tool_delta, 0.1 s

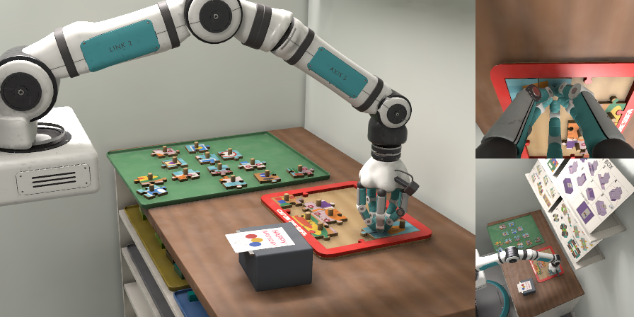R 299 631 1327, 0 100 0, -84 0 55, 6, tips 0 -10 147, 11 -4 146, 7 9 147, -6 9 147, -10 -3 147. Base. Camera 1423, 0 34 94, 100 0 0

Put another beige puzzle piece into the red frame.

R500501500500500500503t500518489i479507485m485479482r515478481l525508481
